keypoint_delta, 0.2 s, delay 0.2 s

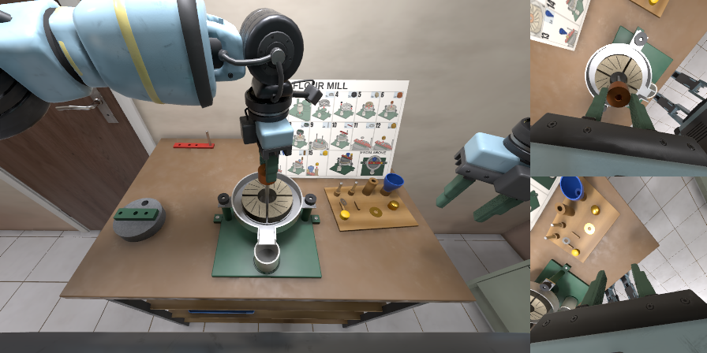R 341 275 185, 0 100 0, 85 0 -53, 44. L 5 270 276, 0 100 -1, 25 -1 -97, 39. Base. Head 0 47. Camera 476, 0 73 68, 100 0 0

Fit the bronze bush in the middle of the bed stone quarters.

R500500500 L500509500499500504501500494 E500499
